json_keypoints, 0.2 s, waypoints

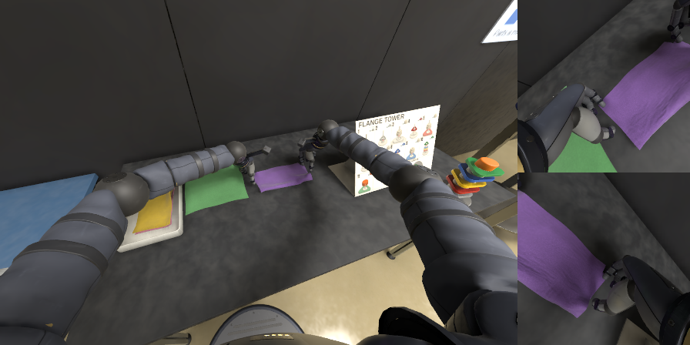R 674 -314 23, -26 -10 -96, 92 26 -28, 28, tips 15 17 125, 14 77 125, 6 43 74, -10 40 66, -22 39 59. L 641 -60 20, -18 -19 -96, -98 10 17, 28, tips 15 -17 124, 15 -76 126, 6 -43 74, -10 -40 66, -21 -39 59. Base. Head -8 46. Camera 129 -11 582, 69 -10 -72, -14 -99 0
{"right": {"points": [706.0, -301.7, 137.8, 652.3, -320.3, 29.4, 696.6, -307.9, 16.0], "thumb": [15.0, 17.2, 124.8], "index": [14.2, 77.0, 124.6], "middle": [5.9, 43.2, 73.8], "ring": [-10.2, 40.2, 65.7], "little": [-21.6, 39.1, 59.1]}, "left": {"points": [662.7, -36.6, 135.3, 617.2, -57.1, 23.6, 664.0, -62.0, 15.7], "thumb": [15.0, -16.9, 124.3], "index": [15.4, -75.9, 125.6], "middle": [6.3, -43.5, 73.9], "ring": [-9.8, -40.0, 65.8], "little": [-21.4, -39.3, 59.3]}, "base": [0.0, 0.0, 0.000], "head": [-0.141, 0.802]}

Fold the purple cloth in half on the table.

{"right": {"points": [706.9, -302.3, 136.5, 652.7, -321.0, 28.3, 697.6, -308.4, 14.5], "index": [14.3, 77.0, 125.6], "middle": [5.7, 43.3, 74.0], "ring": [-10.3, 40.2, 65.3], "little": [-21.0, 39.3, 58.5]}, "left": {"points": [665.6, -38.2, 132.0, 618.4, -58.3, 20.8, 666.5, -63.5, 12.2], "thumb": [15.1, -17.0, 124.3], "index": [14.4, -78.9, 125.6], "middle": [6.3, -43.5, 74.0], "ring": [-9.8, -40.8, 65.8], "little": [-20.7, -39.5, 59.3]}, "base": [0.0, 0.0, 0.001], "head": [-0.129, 0.801]}
